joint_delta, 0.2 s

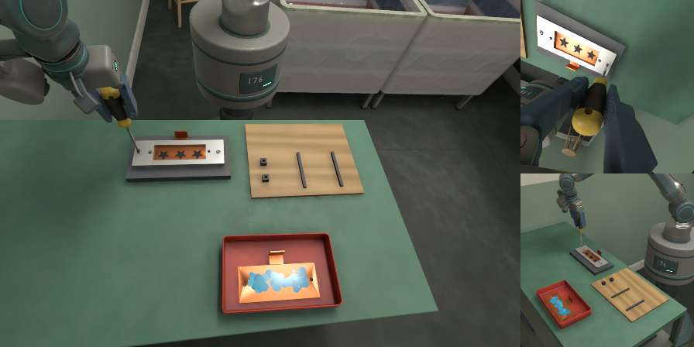R joints 53 37 81 -5 74 145, 365 -471 184, -19 11 -97, -27 -96 -6, 31. Torso joints 144. Base. Camera 818 -426 604, -41 33 -85, 47 88 11

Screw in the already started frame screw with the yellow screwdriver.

R499499504495494500491 B500500500
